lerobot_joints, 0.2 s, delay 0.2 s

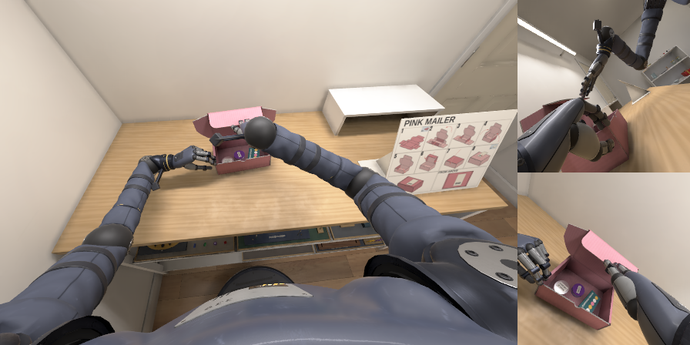R joints 49 21 -55 114 15 -96 58, 547 -50 971, 16 1 -99, 99 2 16, 28, tips 56 104 74, 27 143 97, 4 151 105, -17 143 101, -40 123 85. L joints 39 18 -23 45 119 -86 -101, 573 101 867, 2 -79 -61, -1 61 -79, 23, tips 15 -28 125, 24 -66 125, 7 -66 126, -10 -40 66, -21 -39 60. Torso joints 711. Base. Head -10 55. Camera 120 -13 1412, 57 -10 -81, -18 -98 0
{"right_j1.pos": 48.9, "right_j2.pos": 21.4, "right_j3.pos": -55.3, "right_j4.pos": 113.7, "right_j5.pos": 15.0, "right_j6.pos": -96.4, "right_j7.pos": 58.2, "right_grip.pos": 29, "right_thumb_x.pos": 55.5, "right_thumb_y.pos": 104.1, "right_thumb_z.pos": 74.2, "right_index_x.pos": 27.0, "right_index_y.pos": 143.3, "right_index_z.pos": 97.3, "right_middle_x.pos": 4.3, "right_middle_y.pos": 150.6, "right_middle_z.pos": 105.1, "right_ring_x.pos": -17.4, "right_ring_y.pos": 142.7, "right_ring_z.pos": 100.5, "right_little_x.pos": -39.8, "right_little_y.pos": 122.7, "right_little_z.pos": 85.2, "left_j1.pos": 38.9, "left_j2.pos": 18.4, "left_j3.pos": -23.2, "left_j4.pos": 44.9, "left_j5.pos": 118.9, "left_j6.pos": -86.3, "left_j7.pos": -100.9, "left_grip.pos": 23, "left_thumb_x.pos": 14.6, "left_thumb_y.pos": -28.3, "left_thumb_z.pos": 124.9, "left_index_x.pos": 23.8, "left_index_y.pos": -65.7, "left_index_z.pos": 125.4, "left_middle_x.pos": 6.8, "left_middle_y.pos": -66.1, "left_middle_z.pos": 125.6, "left_ring_x.pos": -10.0, "left_ring_y.pos": -40.2, "left_ring_z.pos": 66.3, "left_little_x.pos": -21.4, "left_little_y.pos": -39.3, "left_little_z.pos": 59.8, "t1.pos": 711.1, "forward.pos": 0.0, "left.pos": 0.0, "turn_left.pos": 0.0, "pan.pos": -10.1, "tilt.pos": 54.5}

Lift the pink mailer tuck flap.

{"right_j1.pos": 47.4, "right_j2.pos": 25.9, "right_j3.pos": -53.8, "right_j4.pos": 124.1, "right_j5.pos": 18.0, "right_j6.pos": -103.0, "right_j7.pos": 60.0, "right_grip.pos": 29, "right_thumb_x.pos": 55.4, "right_thumb_y.pos": 104.4, "right_thumb_z.pos": 74.3, "right_index_x.pos": 26.9, "right_index_y.pos": 142.9, "right_index_z.pos": 97.7, "right_middle_x.pos": 4.3, "right_middle_y.pos": 152.3, "right_middle_z.pos": 103.4, "right_ring_x.pos": -17.8, "right_ring_y.pos": 145.4, "right_ring_z.pos": 97.5, "right_little_x.pos": -39.7, "right_little_y.pos": 122.2, "right_little_z.pos": 85.5, "left_j1.pos": 39.1, "left_j2.pos": 18.3, "left_j3.pos": -23.4, "left_j4.pos": 43.7, "left_j5.pos": 118.5, "left_j6.pos": -86.4, "left_j7.pos": -101.3, "left_grip.pos": 8, "left_thumb_x.pos": 14.7, "left_thumb_y.pos": -28.9, "left_thumb_z.pos": 124.9, "left_index_x.pos": 23.5, "left_index_y.pos": -65.0, "left_index_z.pos": 125.3, "left_middle_x.pos": 6.2, "left_middle_y.pos": -56.9, "left_middle_z.pos": 123.1, "left_ring_x.pos": -10.1, "left_ring_y.pos": -40.4, "left_ring_z.pos": 66.0, "left_little_x.pos": -21.1, "left_little_y.pos": -38.6, "left_little_z.pos": 59.9, "t1.pos": 711.2, "forward.pos": 0.0, "left.pos": 0.0, "turn_left.pos": 0.0, "pan.pos": -10.1, "tilt.pos": 54.5}
